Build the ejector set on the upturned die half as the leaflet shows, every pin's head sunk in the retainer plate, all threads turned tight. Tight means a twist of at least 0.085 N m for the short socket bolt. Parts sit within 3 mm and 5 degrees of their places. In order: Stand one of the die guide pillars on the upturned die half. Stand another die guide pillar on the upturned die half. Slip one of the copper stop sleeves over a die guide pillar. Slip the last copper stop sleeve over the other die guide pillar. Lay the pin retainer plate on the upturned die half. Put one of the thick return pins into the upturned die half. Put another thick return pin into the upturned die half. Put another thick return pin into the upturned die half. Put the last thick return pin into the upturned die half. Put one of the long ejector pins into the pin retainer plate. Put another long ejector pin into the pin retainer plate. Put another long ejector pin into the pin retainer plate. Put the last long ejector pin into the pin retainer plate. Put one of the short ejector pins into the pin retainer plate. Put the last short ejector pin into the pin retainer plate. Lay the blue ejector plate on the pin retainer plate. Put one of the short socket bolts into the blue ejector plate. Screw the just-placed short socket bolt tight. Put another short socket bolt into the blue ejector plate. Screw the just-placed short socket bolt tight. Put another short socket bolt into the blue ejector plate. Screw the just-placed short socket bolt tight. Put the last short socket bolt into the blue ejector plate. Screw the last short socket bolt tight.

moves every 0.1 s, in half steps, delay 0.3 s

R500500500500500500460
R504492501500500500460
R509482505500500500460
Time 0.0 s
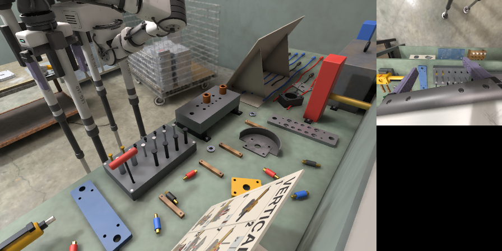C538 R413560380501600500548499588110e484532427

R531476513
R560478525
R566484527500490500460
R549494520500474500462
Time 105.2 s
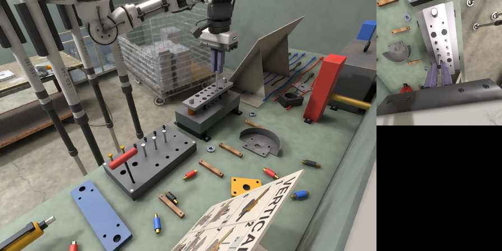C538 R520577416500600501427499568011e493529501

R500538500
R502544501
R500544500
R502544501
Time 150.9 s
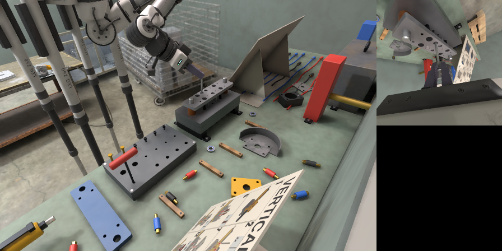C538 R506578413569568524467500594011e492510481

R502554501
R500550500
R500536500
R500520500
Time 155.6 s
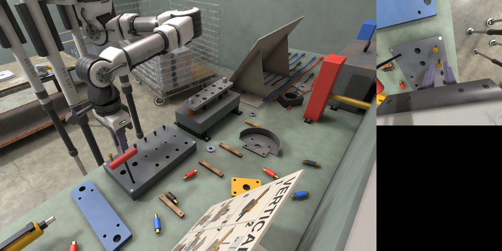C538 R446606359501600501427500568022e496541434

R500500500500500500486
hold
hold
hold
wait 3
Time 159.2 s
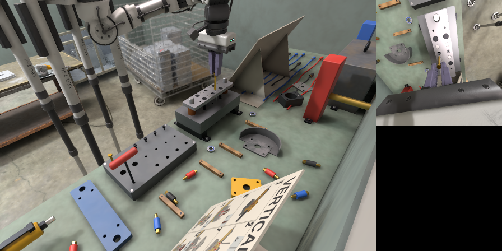C538 R518577414501600501427500568011e493529500

R492508494
R492508494
R494506495501500498500
R497506497
R498508499
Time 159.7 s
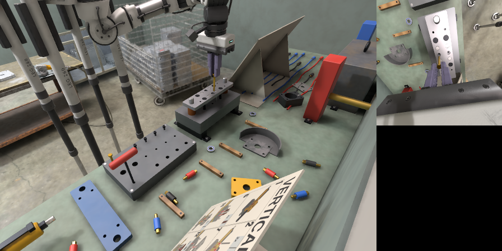C538 R517578413501600501427500568011e494529499

R500512500
R500516500
R500520500
R500532500
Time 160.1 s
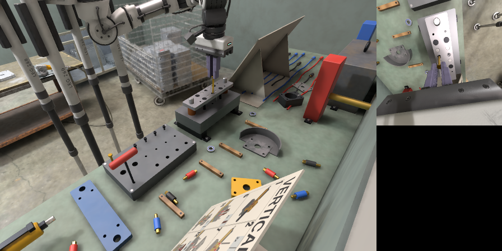C538 R516579412502600502427500568011e494529499

R500544500
R502550501
R502550501
R500536500
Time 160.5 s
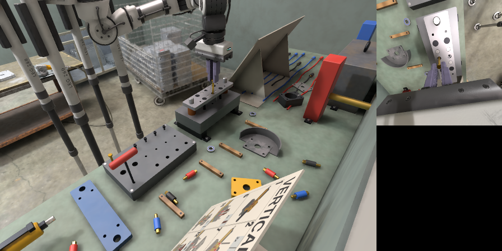C538 R516586412502600502427500568011e495532499

R500520500
R500506500
R500502500
hold
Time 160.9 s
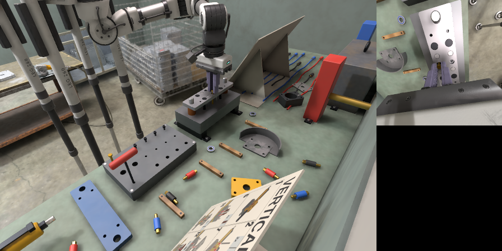C538 R516593412502600502427500568011e495536499

hold
R500500500502500501512
hold
hold
hold
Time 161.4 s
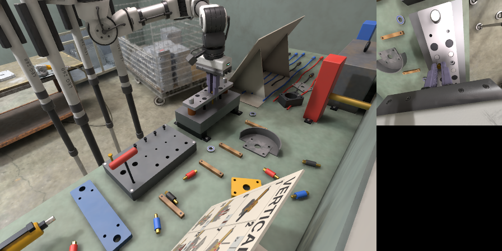C538 R516594412501600502427499568011e495536499

hold
hold
hold
hold
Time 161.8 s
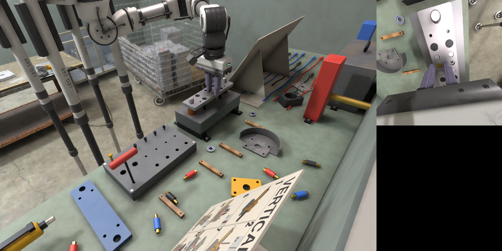C538 R516594412501600502427499568023e495536499

R498488499
R491476495
R470466477
R444466458
R426478442
R417492434
R412504431
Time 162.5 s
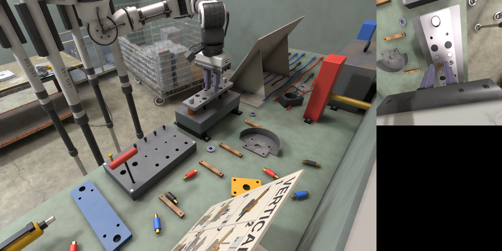C538 R512589409501600502426499568023e496533496

R409508431499500502500
R411510432
R411510432
R412510431
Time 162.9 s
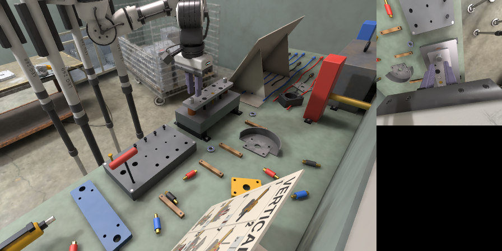C538 R496587396502600502427500568023e499530483

R411510432
R411510432
R411510432e495506407
R412510431
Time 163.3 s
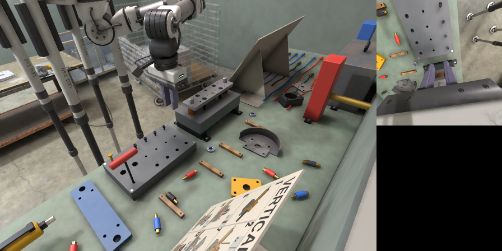C538 R475590380501600502426500568023e500529466

R412510431
R414512432
R414516435
R423528440
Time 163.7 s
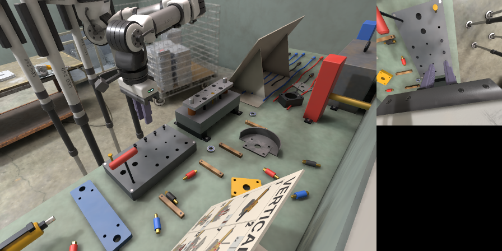C538 R459591368501600502427500568023e498530445

R435540450
R461540469
R485534487
R498518496497500500500
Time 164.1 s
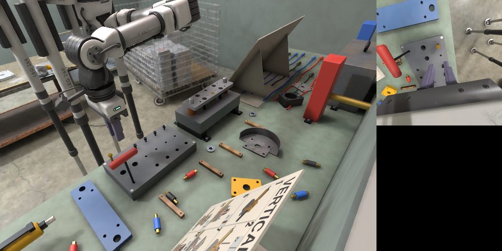C538 R443596355502600502427500568023e491532427

R500506500
hold
hold
R500512500
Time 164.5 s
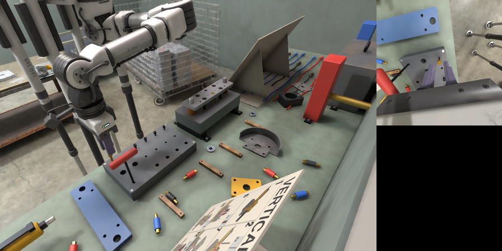C538 R439602352502600501427501568023e491534424

R500524500
R500528500
R500522500
R500512500
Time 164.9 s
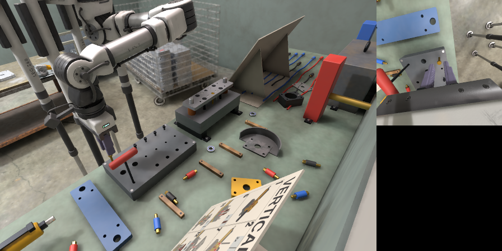C538 R439604352502600501427501568023e491535424

R500504500
hold
R500500500500500500485
hold
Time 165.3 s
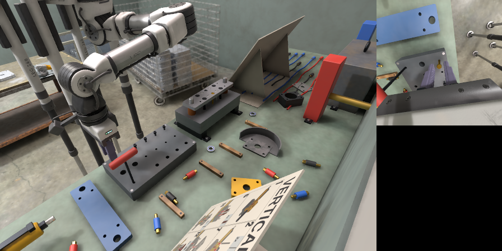C538 R439607352501600501427501568023e491536424

hold
hold
hold
hold
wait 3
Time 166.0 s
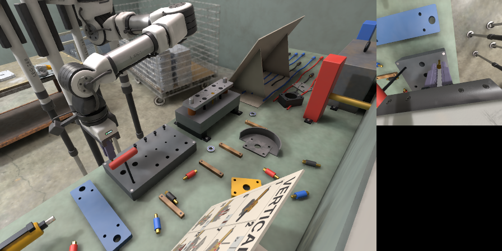C538 R439607352501600501427501568011e491537424

hold
R500488500
R500470500
R502440501
R505420507
R522408521
R541412538
R561428555
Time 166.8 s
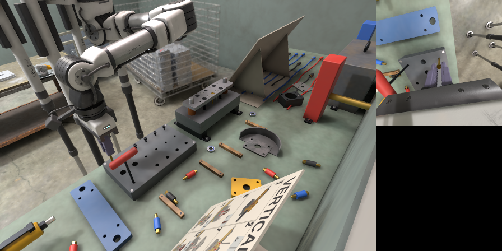C538 R440596352502600501427501568011e491531426

R571446565
R577462570
R580470573e525502603
R583478576
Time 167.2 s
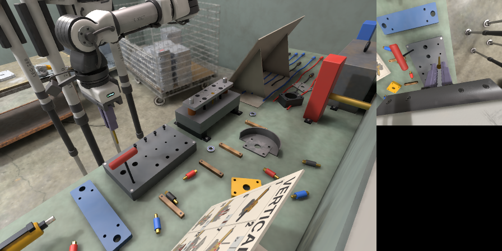C538 R449582361501600500427501568011e495524440

R583486578
R584490577
R583492576
R583494576
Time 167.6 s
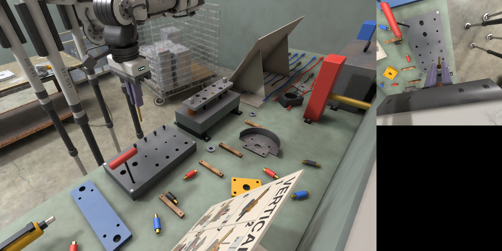C538 R465576376501600500427501568011e499525461

R583496576
R584496577
R584496577
R584496577
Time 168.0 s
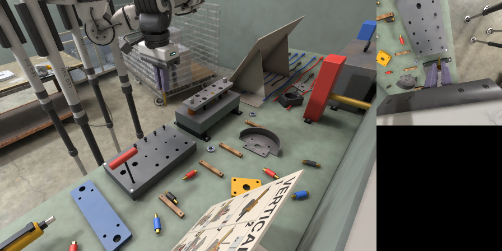C538 R482575392501600501427500568011e498527481

R583498576e475498573
R580502570e471482565
R570506562e474486552
R547514543
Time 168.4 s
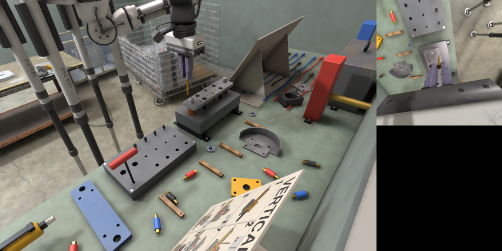C538 R499574407501600501427500568011e494530498

R525520524
R509514508
hold
hold
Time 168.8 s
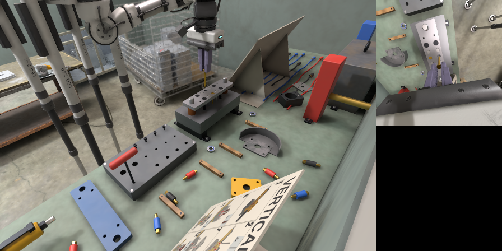C538 R511576419500600501427500568011e491529506

R498502496
R497504495
R495506493
R494506495
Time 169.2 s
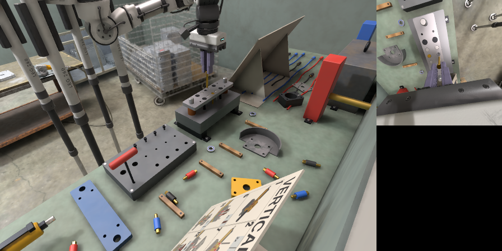C538 R511578419501600501426500568011e491529506

R495506496
R497504497
R498506499
R498512499
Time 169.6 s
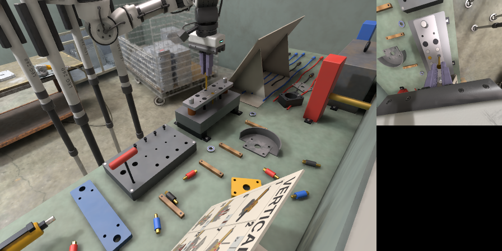C538 R511579418501600501426500568011e491530505

R500516500
R500518500
R500530500
R500544500
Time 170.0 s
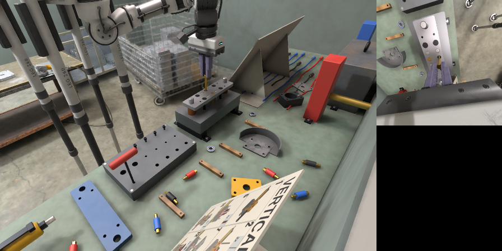C538 R510581418501600501427500568011e492531505

R502552501
R502550501
R500536500
R500520500
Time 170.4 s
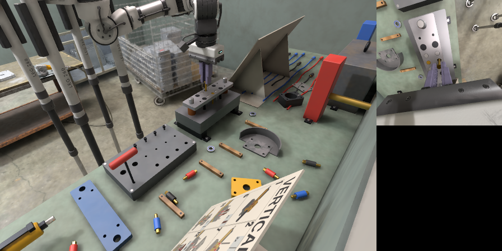C538 R510589418501600501427500568011e492535505

R500508500
hold
hold
R500500500498500499512
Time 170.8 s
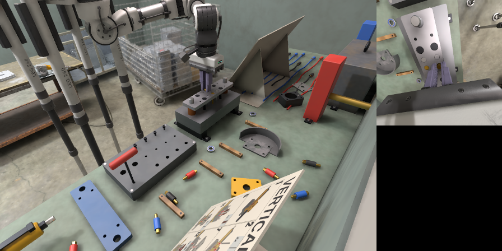C538 R510594418501600501427500568011e492537506

hold
hold
hold
hold
hold
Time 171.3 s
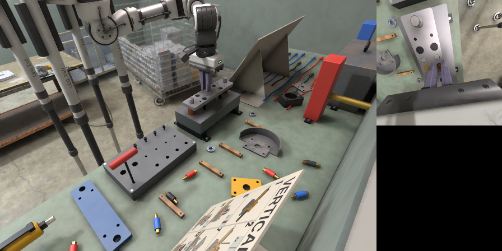C538 R510594418501600501427501568022e492537506

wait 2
R497488497500500500540
R491474492500500500540
R472460474500498500540
R454456458502496501540
R454464458502482501540
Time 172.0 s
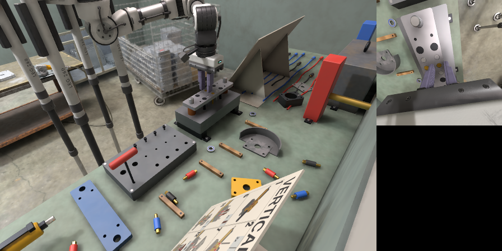C538 R510592417501600500427501568023e492536506

R460476466499470502532
R451478456499462502500
R431472439500460500500
R419468426500460500500
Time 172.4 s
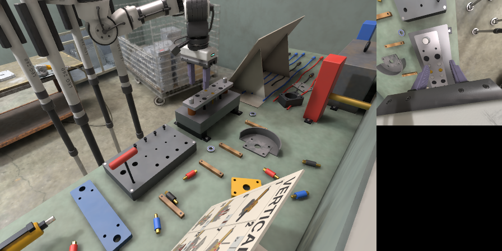C538 R502585410501600501421500561063e494530499

R416466423500460500500
R418464423500460500500
R420464421500460500500
R424464420499462502500e498470404
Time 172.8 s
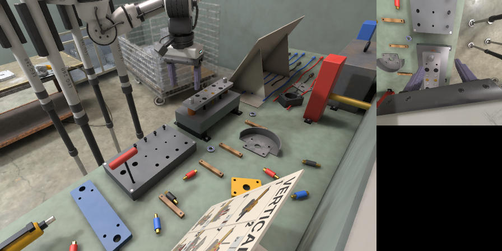C538 R489579398501600501407501537075e496523485

R428466418499462502500e502496399
R432466413499460502500e496498394
R434466410500460500500e484486392
R437464407500460500500e480494391
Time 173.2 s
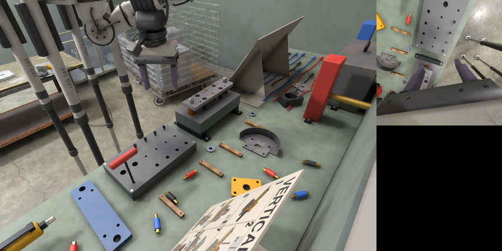C538 R473571381501600501401501511075e496516465

R440464407500460500500e474498391
R444466405500460500500
R450466405498460499500
R456472413498462499500
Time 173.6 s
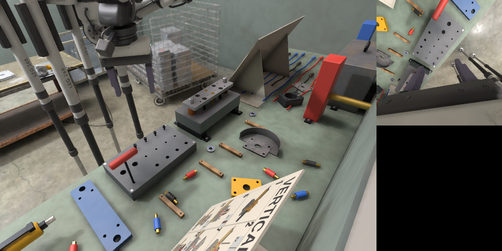C538 R459564363501600501402501482075e492515442

R464480425497462500500
R471492436499460502500
R472502440500460500500
R474514441500462500500
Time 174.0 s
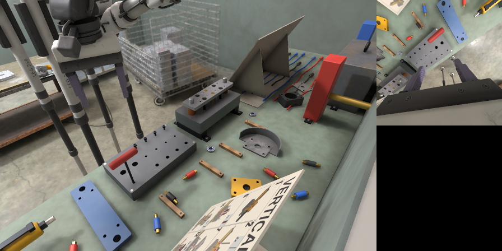C538 R450558344501600502410502456075e483510425

R474530441498468499500
R474558441498480499500
R473582443
R478602452
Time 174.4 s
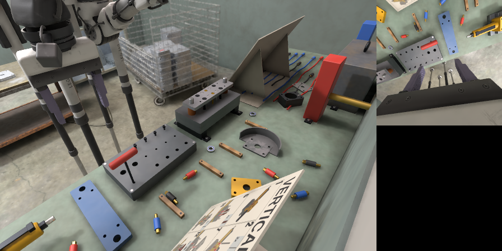C538 R444559332501600502426501433075e475511413

R484610463499500502500
R489614475
R493614484
R495610490
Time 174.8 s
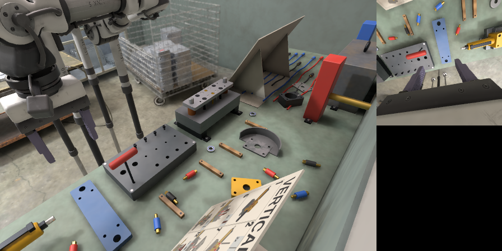C538 R439579321501600502430502429075e471521404

R497600495
R500574497
R500548500
R500522500
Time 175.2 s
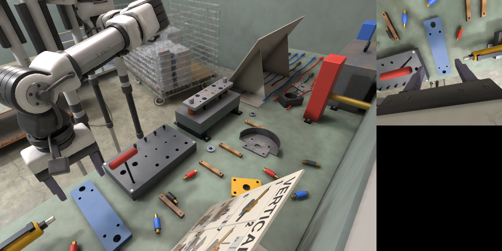C538 R438599318501600501430501429075e471532400

hold
hold
hold
hold
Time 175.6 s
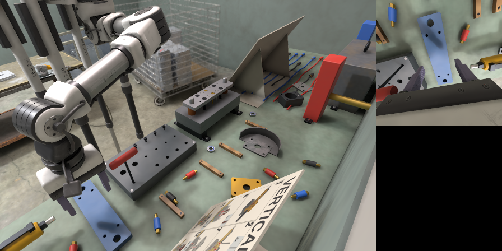C538 R438608318501600501429501429075e472535400

R500510500
R500522500
R501538498
R503546500499500502500
R502550501
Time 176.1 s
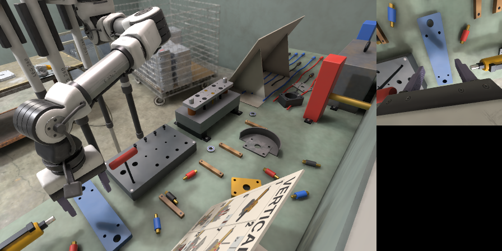C538 R438611318501600501429501429075e472536400

R502546501497500500500
R500536500
R501524498
hold
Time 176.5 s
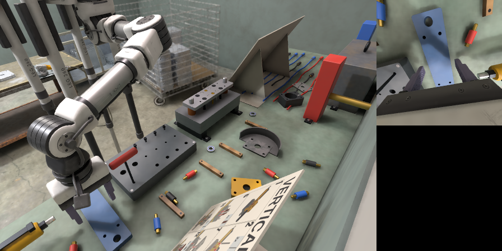C538 R438620318500600500429500429075e472541399

R500504500
hold
hold
R500500500500500500470
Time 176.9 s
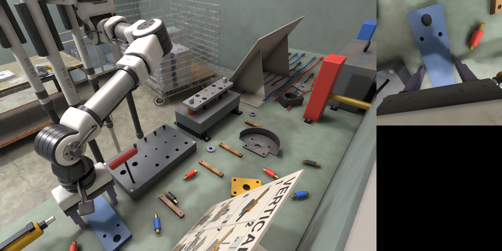C538 R438623318500600500429500429075e472542399

hold
hold
hold
hold
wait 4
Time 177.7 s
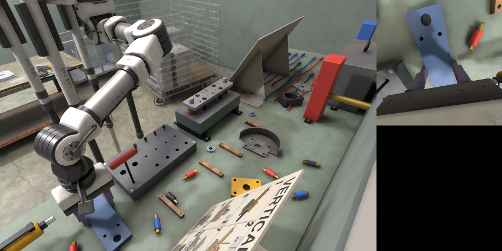C538 R438623318500600500429500429058e472542399

hold
R500486500
R500468500
R500434500
R500402503
R502376507
R507372511
R511374518
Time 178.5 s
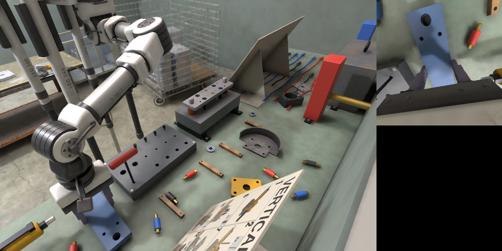C538 R438616318500600500429500429058e473537400

R515380526
R522386539
R527394549500502500500
R531418553500514500500
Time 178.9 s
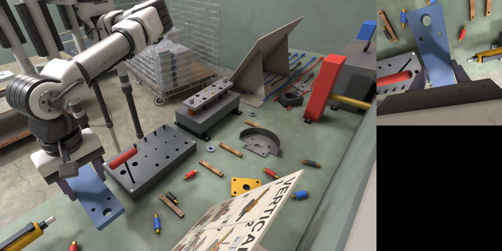C538 R440590321500600500430500429058e474525405

R530440551500526500500
R531462553500534500500
R531470553500536500500
R533480557500538500500
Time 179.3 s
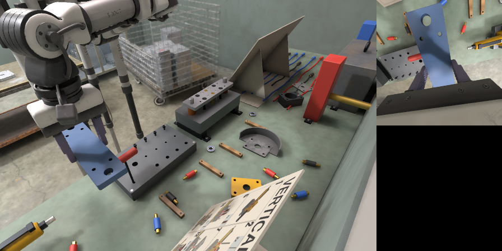C538 R445575330500600500425500434058e480517415

R535488561500538500500
R544496572500536500500
R552500581500536500500
R560502587501538498500
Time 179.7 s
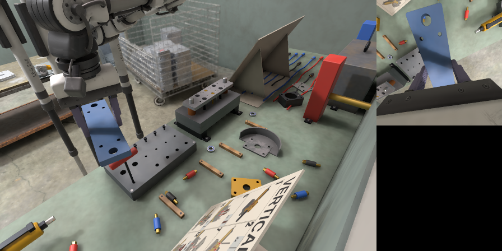C538 R452571341500600500410500456058e486516427

R561502586501538498500e537524589
R563502580500536500500e531526590
R567502578500536500500e524522589
R570502575500538500500e518520586
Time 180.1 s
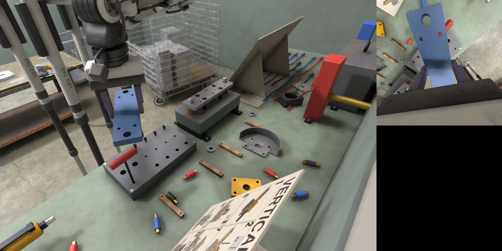C538 R464573360500600500401500485058e495519444

R573500572501538498500e514522583
R575500569501536498500e510522582
R579502567501536498500e505522578
R582502564500536500500e502522572
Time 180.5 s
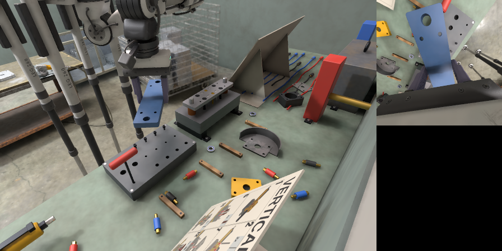C538 R478575375500600500401500512058e499524462

R583502563500538500500e498522567
R584500561500538500500e495518564
R581500559501536498500e495518556
R571498552501536498500e494514545
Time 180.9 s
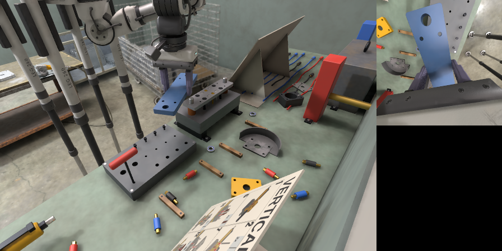C538 R495577388500600501408500538058e500530477

R559498542501536498500e494512535
R551502536500528500500e495512527
R548506533500518500500e495512527
R535512527500508500500e496508520
